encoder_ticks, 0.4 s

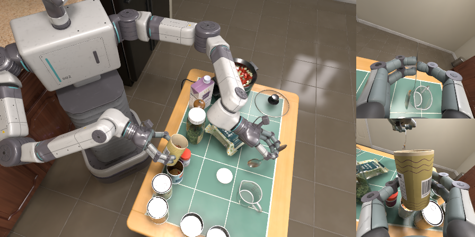R joints 71 15 -58 97 -150 49 -79, 647 176 213, 70 65 -30, 71 -62 33, 55, tips 0 -37 145, 12 35 146, -12 34 146. L joints 104 51 -84 74 -150 67 -2, 826 477 250, 74 55 -39, 67 -68 32, 0, tips 0 9 130, 12 -5 130, -12 -4 129. Torso joints 215. Camera 978 16 999, -47 26 -84, 46 89 1
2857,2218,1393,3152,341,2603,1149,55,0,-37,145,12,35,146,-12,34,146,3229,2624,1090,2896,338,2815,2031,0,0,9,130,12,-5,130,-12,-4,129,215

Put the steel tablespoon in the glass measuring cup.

2855,2218,1391,3153,339,2601,1150,40,0,-17,140,12,18,143,-12,18,143,3203,2486,1072,2716,290,2747,2135,0,0,-10,117,12,9,121,-12,16,107,217
